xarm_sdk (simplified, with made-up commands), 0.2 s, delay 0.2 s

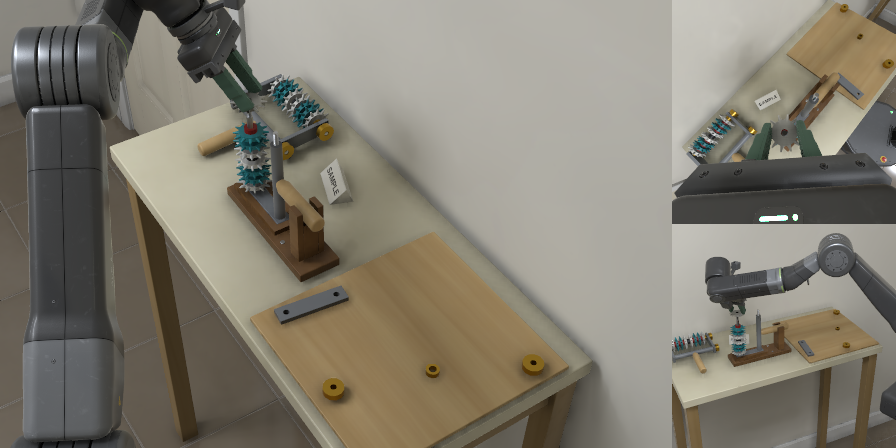R 675 289 212, 22 -50 -84, -91 -41 0, 35. Camera -207 -527 1102, 58 43 -70, 59 -80 0
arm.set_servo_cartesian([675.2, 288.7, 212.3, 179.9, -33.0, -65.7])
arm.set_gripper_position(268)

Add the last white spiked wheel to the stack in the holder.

arm.set_servo_cartesian([675.1, 289.2, 190.8, 179.9, -33.0, -65.7])
arm.set_gripper_position(6)
